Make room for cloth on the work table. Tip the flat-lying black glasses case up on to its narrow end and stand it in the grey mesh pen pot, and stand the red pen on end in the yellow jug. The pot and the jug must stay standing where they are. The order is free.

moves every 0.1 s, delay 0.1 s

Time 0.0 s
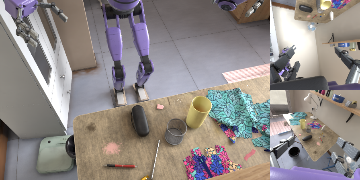C554 R431624404573549452447496415128e462557436 L587617428432535435571508430128e626665517

hold
R500503500 L500503500e502500504
R500510499e500509498 L500510499e505501511
R500517499e500516497 L500518499e507506514
R500523500501500500500e500521496 L500523500e506512513
R500526500e499522495 L501526500500500500500e504516512
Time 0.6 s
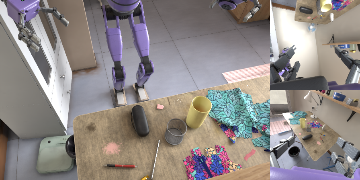C554 R431631404573550453447497415128e461564434 L587624428432535435571508430128e629668522

R500524500e498520496 L500524500e503515510
R500521500e499519497 L500521500e503515507
R500520500e500519497 L500520500e503515505
R500520500e499519497 L500520500e503515505
R500520500e499518497 L500519500e503515506
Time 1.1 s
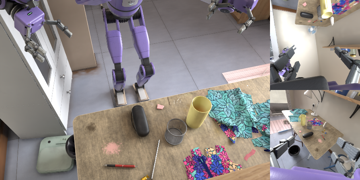C554 R431644404573550453447497415128e461575432 L587637428432535435571508430128e630676526

R500516501499500500500e500516499 L500516501e503513505
R500510501e501513500 L500510501e504508503
L500502501e503501503
hold
hold
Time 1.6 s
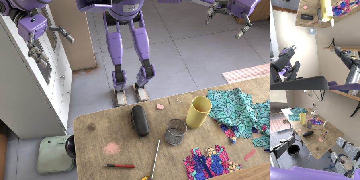C554 R431648404573549452447496415128e461580432 L587641428432535435571508430128e632679528

hold
hold
R500500500 L491504491502500499462
L480507481504501497500
L469509471506501495500
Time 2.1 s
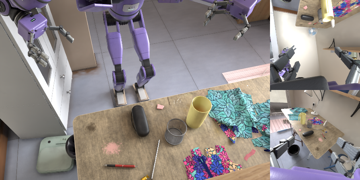C554 R431648404573549452447496415128e461580432 L581643423433540437571509430128e633675525

L462511465508501494500
L463512466508500494500
L467512470507500494500
L469511473506499495500e498473464
L469512473506498495500e493497454
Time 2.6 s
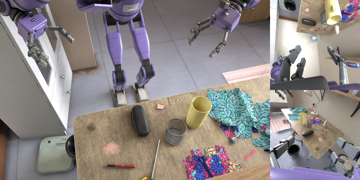C554 R431648404573549452447496415128e461580432 L563649407438555444572511431090e636653509

L467514472506497496500e487508446
L462517471507495496500e484507446
L457522472508492495500e479504444
L454526474507488495500
L453530478507484497500
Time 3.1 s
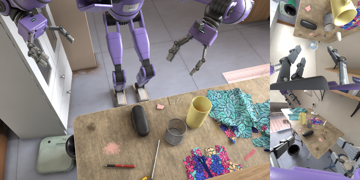C554 R431648404573549452447496415128e461580432 L541661392450568446581513443090e625656479

L454534483506481498500
L455537488505478498500
L457540494504474499500
L459542500503471501500
L462544504502471502500e454521464
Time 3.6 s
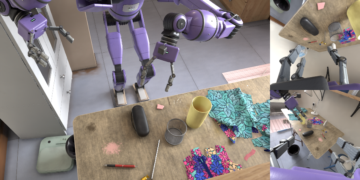C554 R431649404573549452447496415128e461580432 L515685387482575437598516491090e604665455

L466545506501472501500
L475541505500479501500
L484535503500487501500
L493527501500493500500
L498517499500498500500
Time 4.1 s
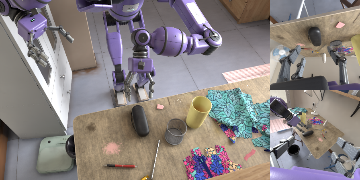C554 R431648404573549452447496415128e461580432 L506703389500575434597517519090e586677446

L500509499
L500503500
hold
hold
L500512496
L500525491
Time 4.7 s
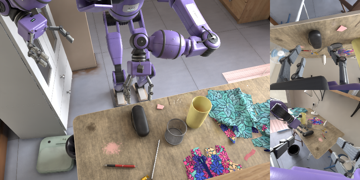C554 R431648404573549452447496415128e461580432 L506707388500575434597517519090e586679447

L500532490
L501531491e500511506
L500525494
L500518496
L500510498
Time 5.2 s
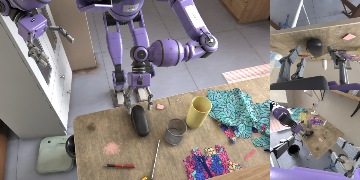C554 R431649404573549452447496415128e461580432 L506722383500575434597517519090e586685450

hold
hold
L500500500500500500460
L500500500500500500460
L500500500500500500460
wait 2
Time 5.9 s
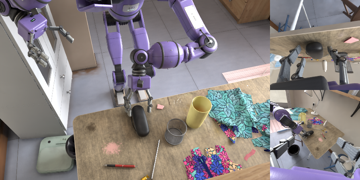C554 R431649404573549452447496415128e461580432 L506723383500575434597517519081e586686450

L500500500500500500466
hold
hold
hold
hold
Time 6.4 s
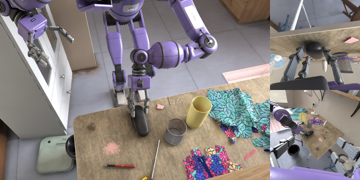C554 R431649404573549452447496415128e461580432 L506723383500575434597517519055e586686450

hold
hold
L501486499500501499500
L503470498500503496500
L508459494501509488500
L513457490501515479500
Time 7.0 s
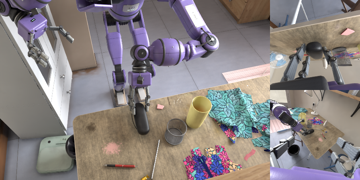C554 R431649404573549452447496415128e461580432 L508712382502576435599509512055e586678446

L518463486501521472500e505450486
L521471485502524468500
L522474484503525466500
L521475484505525466500
L520476485507525466500
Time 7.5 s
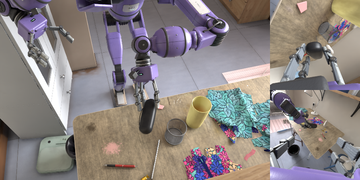C554 R431649404573549452447496415128e461580432 L520693373519573434576447463055e588652441

L520477485508525466500
L519477485510524466500
L518477486512524466500
L517478487514524467500
L517478487515523467500
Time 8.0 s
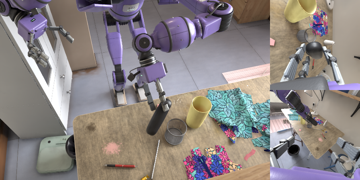C554 R431649404573549452447496415128e461580432 L530681365535569437507431428055e585633440

L516478487517523468500
L514479488519522469500
L514479489520522469500
L514480489521522470500
L512485490520519475500
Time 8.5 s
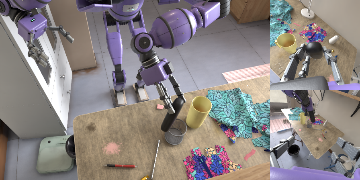C554 R431649404573549452447496415128e461580432 L538671358549567444447471420055e577619439

L509491492517515479500
L506498495511510486500
L503503497505505493500
L501503499501502497500
L500501500
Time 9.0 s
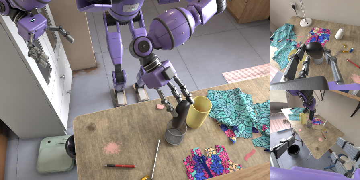C554 R431649404573549452447496415128e461580432 L541669356556564447431500427055e573617438

hold
hold
L499511500500500501500
L499523499
L499530499
L499531500e497511496
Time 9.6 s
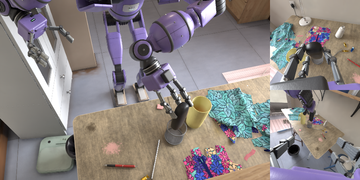C554 R431649404573549452447496415128e461580432 L540676355555565447431499427055e573621437

L499528501e497511496
L500522501
L500520500
L500519500
L500517500
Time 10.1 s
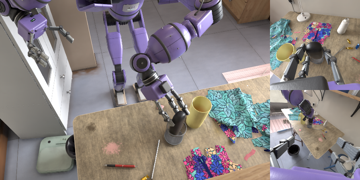C554 R431649404573549452447496415128e461580432 L540691355555564447431499427055e572627435

L500516501
L500509501
L500502500
hold
hold
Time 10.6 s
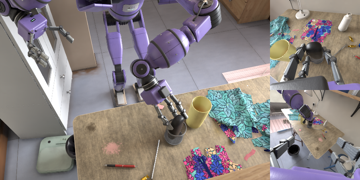C554 R431649404573549452447496415128e461580432 L540695356555565447431499427055e572630435

L500500500500500500528
hold
hold
hold
hold
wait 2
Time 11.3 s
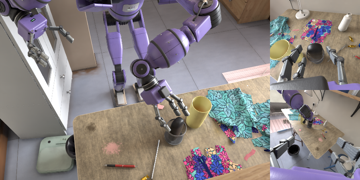C554 R431649404573549452447496415128e461580432 L540695356555565447431499427084e572630435

hold
L499499501500500500516
L495492504
L490484509
L486477513
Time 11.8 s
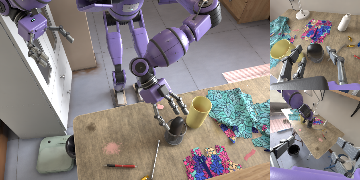C554 R431649404573549452447496415128e461580432 L538692358555564447431499427084e571627435

L483472516
L483467516
L484467515
L488473511
L492481508
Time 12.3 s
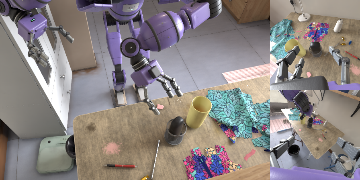C554 R431649404573549452447496415128e461580432 L529675366555564447431499428100e569618437

L496491504
hold
L500500499
hold
L499501498499499501460
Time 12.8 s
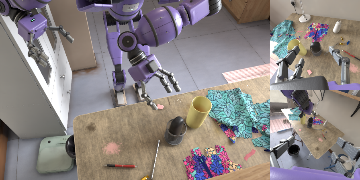C554 R431649404573549452447496415128e461580432 L528673367555565447431499427100e568616437

L498505491495494505460
L496510482489489510460
L489517471483485517460
L481524464479484524460
L469530466479488528462
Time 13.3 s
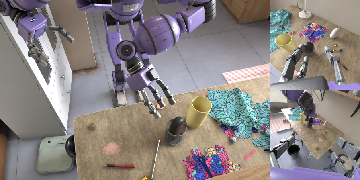C554 R431649404573549452447496415128e461580432 L522682353548566442458460419060e563626433

L457534470481493531500
L450534477486499532500
L447534482490503530500
L448535484494506528500
L451537486498507525500
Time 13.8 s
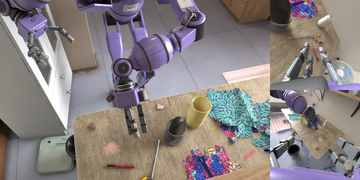C554 R431648404573549452447496415128e461580432 L497699342513571430488431428030e559645431

L465535486499506517500
L480532486499504510500
L491524489
L497515494
L499506497
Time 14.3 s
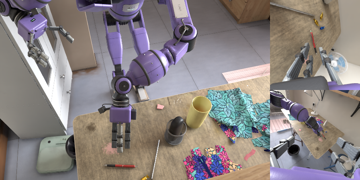C554 R431649404573549452447496415128e461580432 L486714336497571430497430429030e553657431

R500500500
hold
hold
L499501488
L499502475
L498503467500501501500
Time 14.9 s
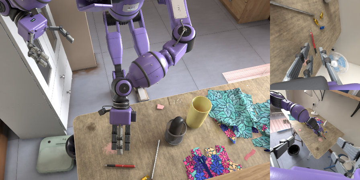C554 R431648404573549452447496415128e461580432 L486715332496571430496430429030e548658431

L498504463
L498508468499500500500
L498514477
L499516487
L500515496
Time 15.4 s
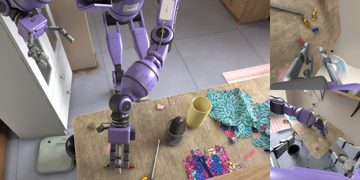C554 R431649404573549452447496415128e461580432 L485720316495571430496430429030e523662434

L500510504
L501505513501499500500
L503503523504498500500
L503503531506498500500
L503503535507498500500
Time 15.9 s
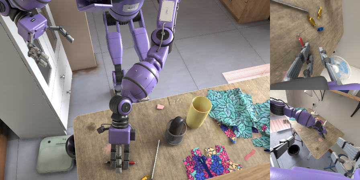C554 R431649404573549452447496415128e461580432 L486724325497574433498433426029e538662432

L503503536507497500500
L502502535508497500500
L502502535508497500500
L502502535508497500500
L501503535508497500500
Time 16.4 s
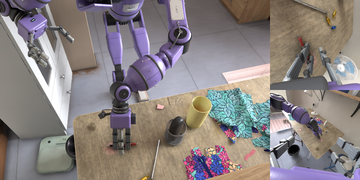C554 R431649404573549453447496415128e461580432 L487724342500581441501441419029e552659431

L500502532507497500500
L500502527506498500500
L500502518505499500500
hold
hold
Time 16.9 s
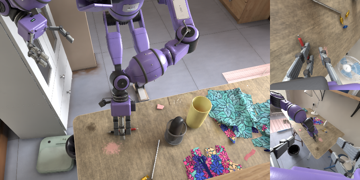C554 R431649404573549452447496415128e461580432 L488724356502586450505449414029e557659432

hold
hold
L500487500
L502474501502500500500
L512475504513499502500
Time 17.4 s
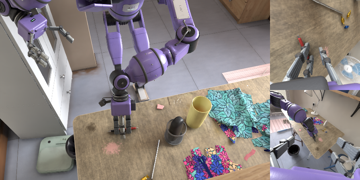C554 R431649404573549452447496415128e461580432 L488721356502587450504450413030e557655431

L522487509526497503500
L523495511530496503500
L517500514528496502500
L511503512520496501500
L506503507512498500500
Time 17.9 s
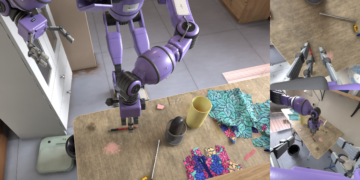C554 R431649404573549452447496415128e461580432 L497716362500600493511493401030e551652430

L503502503505499500500
hold
hold
hold
L500509502
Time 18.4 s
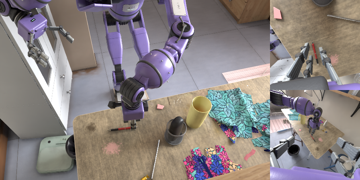C554 R431649404573549452447496415128e461580432 L499716363500600500513500401030e549652430

L500518503500501500500
L500520503
L499516502500501500500
L499513501
L500511501
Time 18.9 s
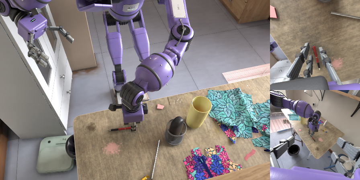C554 R431649404573549452447496415128e461580432 L498725364500600500511500401030e549657431

L501507500
L500503500
L500503500500500500490
L500503500500500500490
L500503500500500500490
hold
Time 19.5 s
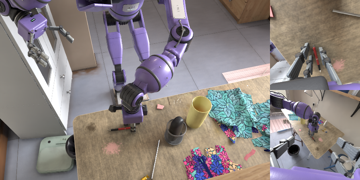C554 R431648404573549452447496415128e461580432 L498726364500600500511500401030e549658431

hold
L501503499500500500478
hold
hold
hold
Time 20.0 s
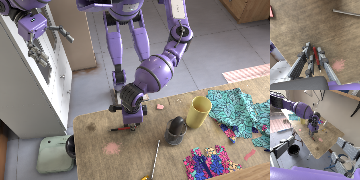C554 R431649404573549452447496415128e461580432 L498727364500600500511500401011e549658431

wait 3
L500501500
hold
hold
L502488500499501499500
L504475501498503498500
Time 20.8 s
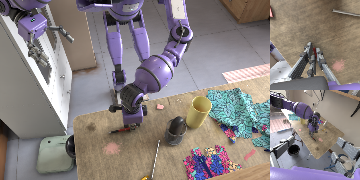C554 R431649404573549452447496415128e461580432 L499725364501600499511499401010e550657431

L509463501495508494500
L516458503491513489500
L525457504487520484500
L532461505484525480500
L538462505484526477500
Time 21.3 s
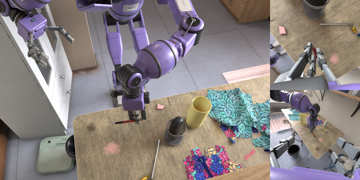C554 R431649404573549453447496415128e461580432 L510703366520595474477479405010e565641432

L541461504485525475500
L543460504487522475500
L544461503489519476500
L546462502492515477500
L547463501493512479500
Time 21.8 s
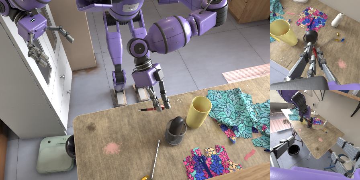C554 R431649404573549453448496415128e461580432 L534681368541569441432480429010e583624441

L547465500494509481500
L548466500496507484500
L549468500497505487500
L548470499498503490500
L541477499499501492500
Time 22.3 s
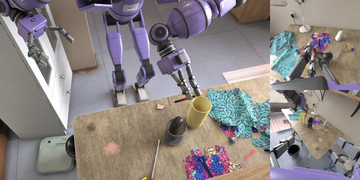C554 R431649404573549453447496415128e461580432 L558665368549552430420495440010e600615455

L531485498499500494500e514493516
L520495499499500496500e509495511
L511502499
hold
hold
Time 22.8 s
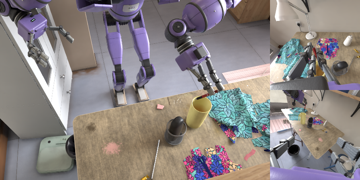C554 R431648404573549452447496415128e461580432 L571660367552547429419500441010e605613460

hold
hold
L500500500
L501507501
L502519501
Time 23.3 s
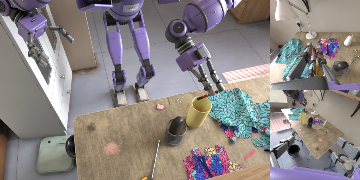C554 R431649404573549452447496415128e461580432 L571661367552547429419500441010e605614460

L503528501
L502533501
L501534501
L500533501
L500527501
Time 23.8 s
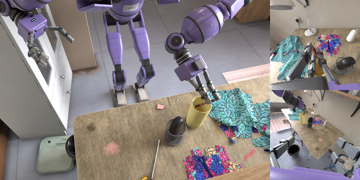C554 R431649404573549452447496415128e461580432 L572678367552547429419500441010e606622456

L500520500
L500516500
L500515500
L500511500
hold
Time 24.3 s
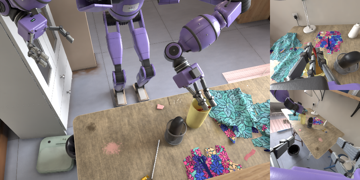C554 R431649404573549452447496415128e461580432 L572687367552547429419500441010e605627455

hold
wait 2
L500500500500500500510
L500500500500500500509
hold
hold
